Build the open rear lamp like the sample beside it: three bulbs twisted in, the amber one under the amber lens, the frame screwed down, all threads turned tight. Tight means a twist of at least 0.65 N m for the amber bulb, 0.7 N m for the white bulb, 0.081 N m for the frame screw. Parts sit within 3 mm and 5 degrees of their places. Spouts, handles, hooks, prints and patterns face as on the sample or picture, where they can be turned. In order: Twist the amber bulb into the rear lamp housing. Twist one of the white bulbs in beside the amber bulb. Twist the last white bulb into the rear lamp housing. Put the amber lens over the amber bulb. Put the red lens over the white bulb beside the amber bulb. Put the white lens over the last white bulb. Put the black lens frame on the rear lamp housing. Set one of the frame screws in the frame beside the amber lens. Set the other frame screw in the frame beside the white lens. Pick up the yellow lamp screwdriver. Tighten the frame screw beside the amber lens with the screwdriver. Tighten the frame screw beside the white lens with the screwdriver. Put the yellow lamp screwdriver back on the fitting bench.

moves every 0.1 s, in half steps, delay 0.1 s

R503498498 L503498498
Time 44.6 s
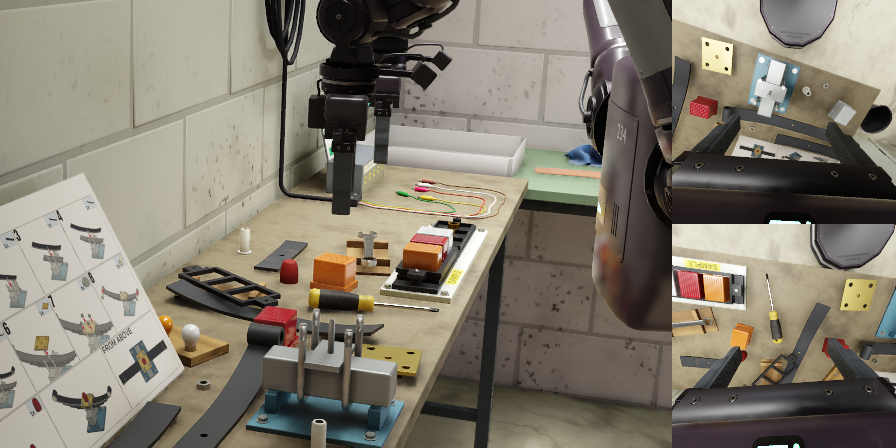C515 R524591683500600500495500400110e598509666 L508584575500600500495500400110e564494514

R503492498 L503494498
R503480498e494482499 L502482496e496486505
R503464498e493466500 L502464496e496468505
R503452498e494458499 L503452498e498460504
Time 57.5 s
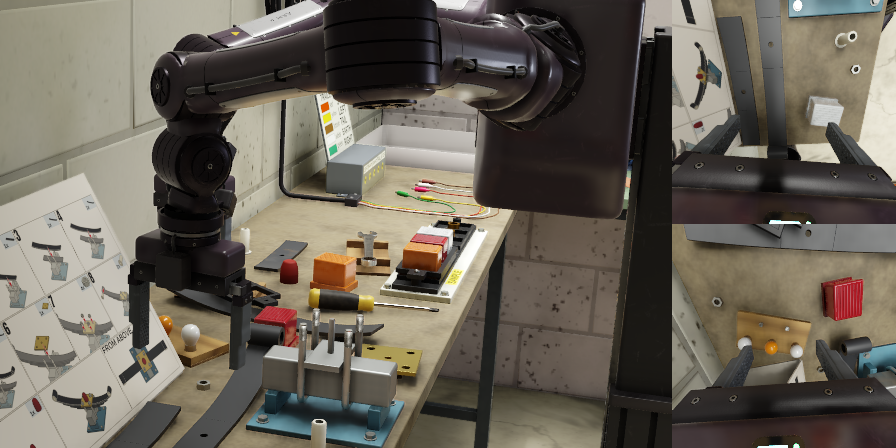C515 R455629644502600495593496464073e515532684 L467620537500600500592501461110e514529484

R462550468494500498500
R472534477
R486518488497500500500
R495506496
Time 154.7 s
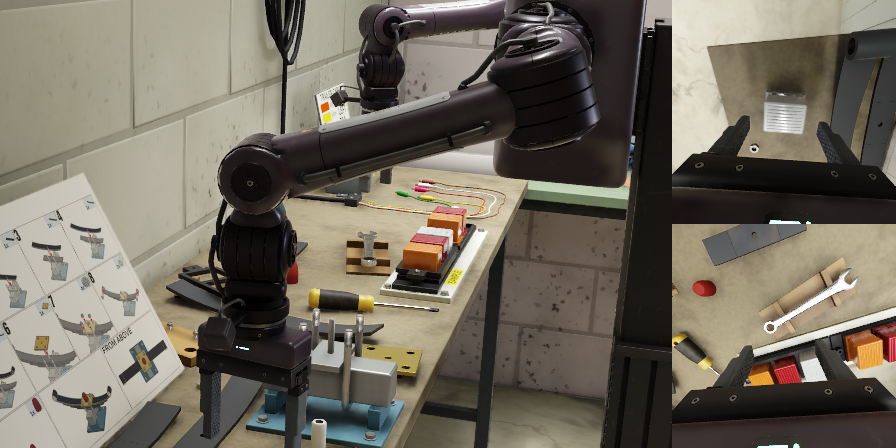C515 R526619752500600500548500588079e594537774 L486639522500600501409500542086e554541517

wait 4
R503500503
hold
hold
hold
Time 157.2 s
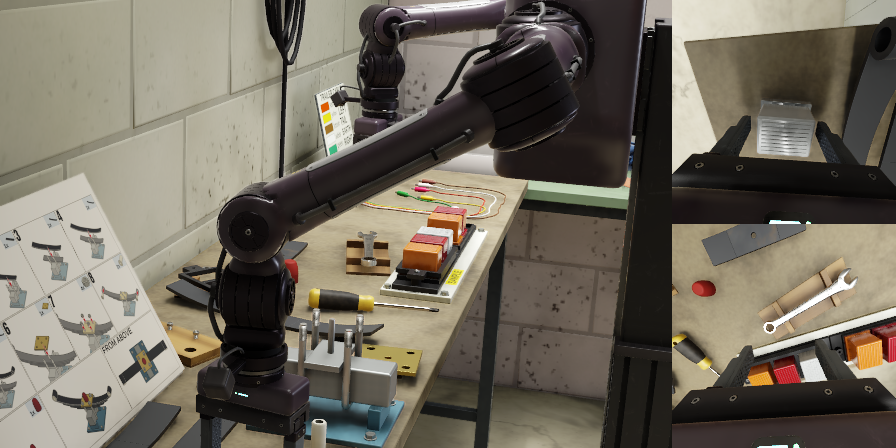C515 R527619752500600500548500588079e594537774 L486651522500600501409500542080e549542518

L502498501500500500497
hold
L503498500499500502497
hold
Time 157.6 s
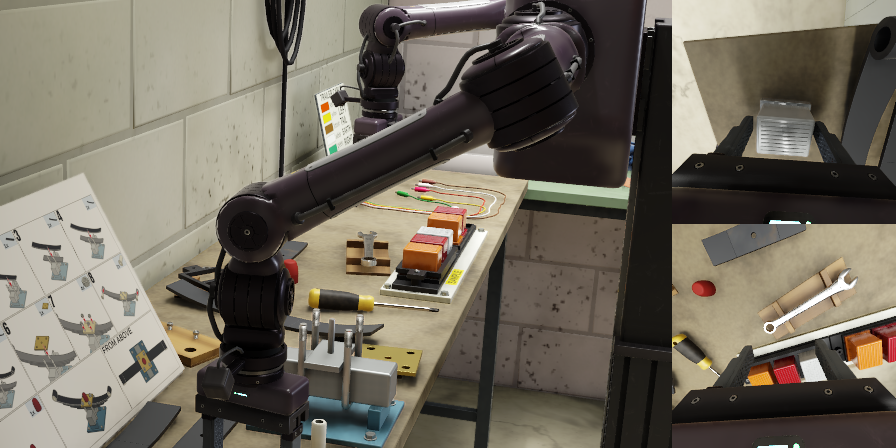C515 R526619752500600500548500588079e594537774 L486651522500600501409500542074e549542518

L503498500500500500497
hold
L502500501500500500497
hold
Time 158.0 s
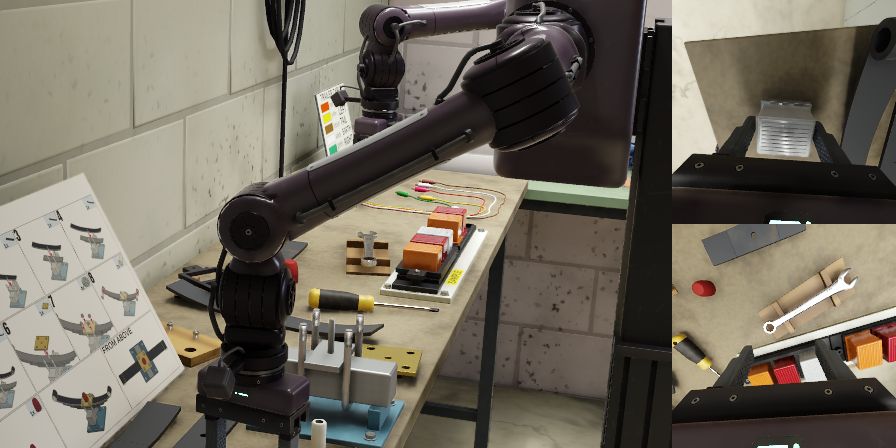C515 R527619752500600500548500588079e594537774 L486651522500600501409500542068e549542518

L502498501500500500497
hold
L503498500500500500497
L503498500
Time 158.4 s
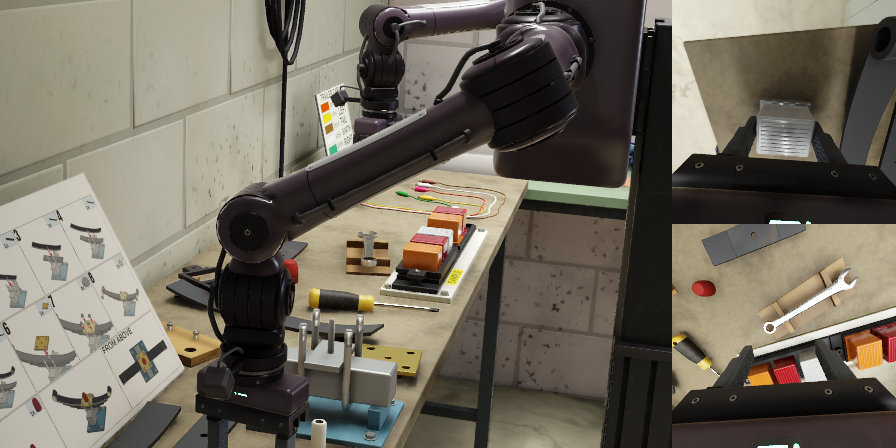C515 R527619752500600500548500588079e594537774 L486651522500600501409500542062e549542518

L502498501500500500497
L502498501
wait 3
L503492500
L502482501
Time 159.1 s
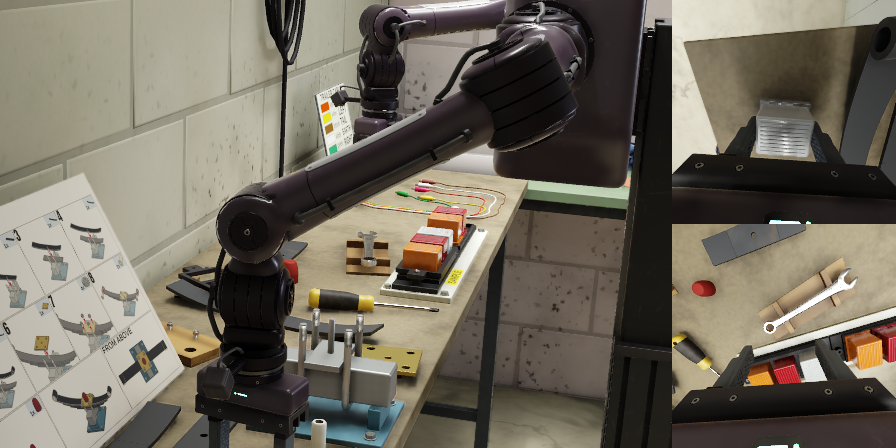C515 R527619752500600500548500588079e594537774 L486651522500600501409500542062e549542518

L502468504500498500500
L504452508500494500500
L504436517499488502500
L505428531500482500500
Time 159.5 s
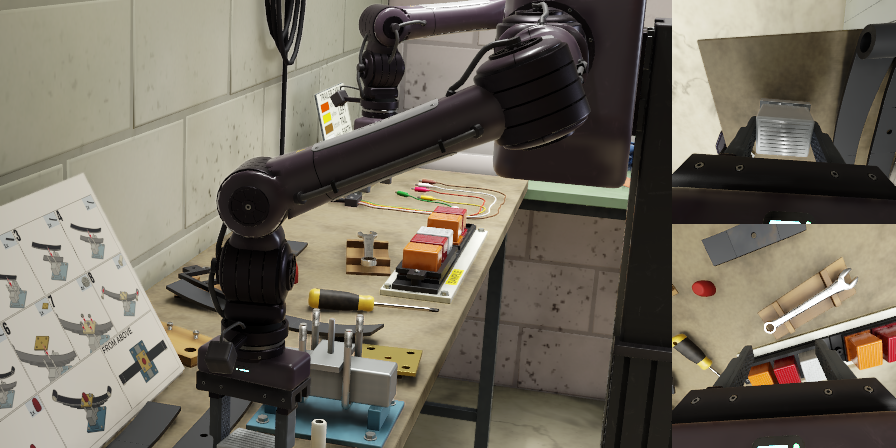C515 R526619752500600500548500588079e594537774 L486643523500600500408500539062e552541517

L508428543500476500500
L507432553500472500500
L508436562500472500500
L507440563500472500500
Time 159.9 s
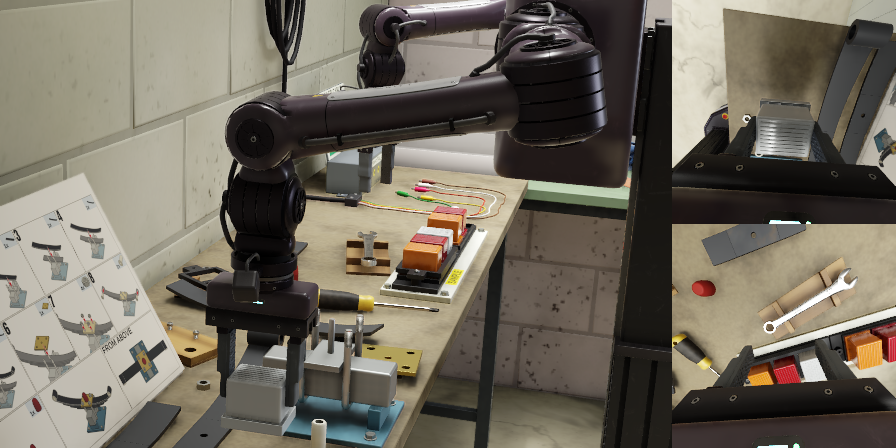C515 R527619752500600500548500588079e594537774 L487628533500600500402499521062e557541516

L509450552501476498500
L506456539501482498500
Re498500499 L507464532501486498500e486456504
L505472525500490500500e488466505
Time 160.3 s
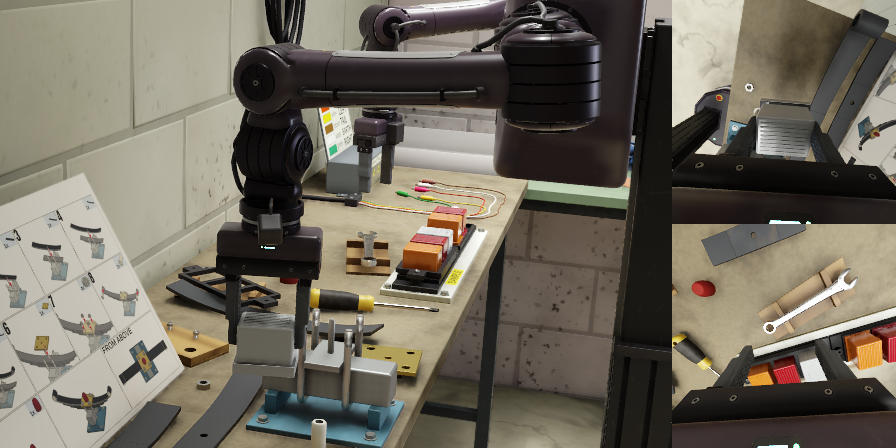C515 R526619752500600500547500588079e594537774 L489617544500600500400500504062e556538516

L503480515500492500500e493482502
L504490508e493492502
hold
R503498500
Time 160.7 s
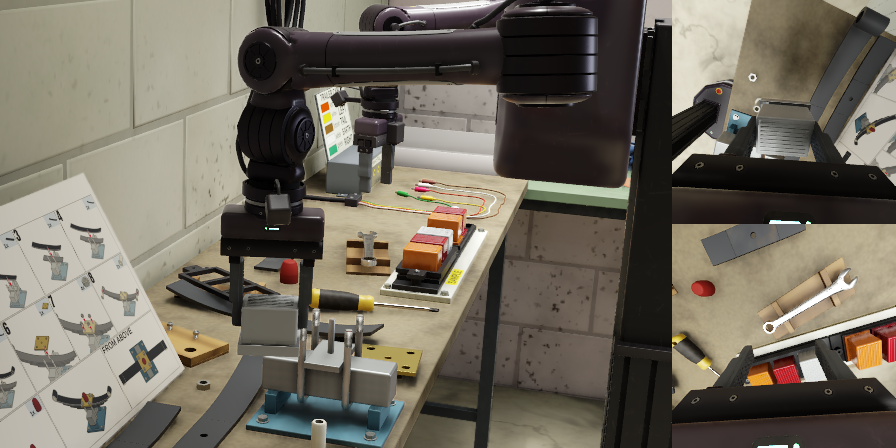C515 R527619752500600500548500588079e594538774 L489614547500600500400500499062e554532517

L501498498
B500499499
B501494495
B503485487
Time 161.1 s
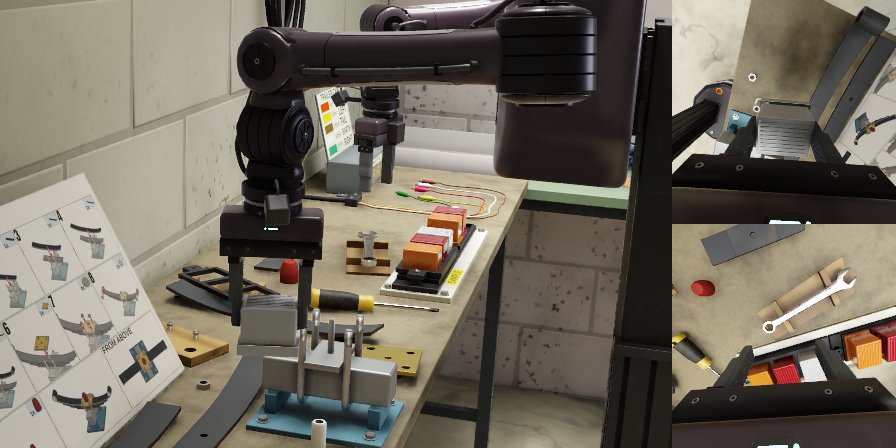C515 R527619752500600500548500588079e595538775 L489614547500600500400500499062e554532517

B505474479
B506465472
B506457465
B507451459
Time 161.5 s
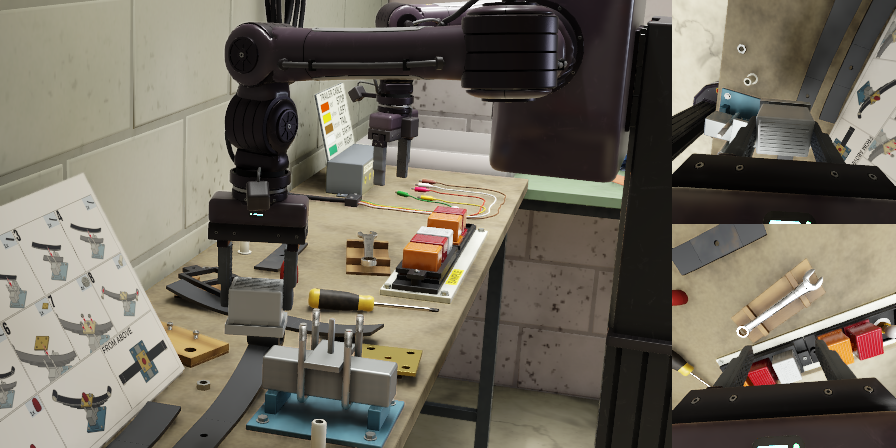C515 R536619770501600500554499584079e604538785 L483614568500600500400500507062e548532530

B508446455
B509441451
B509438449
B508437448
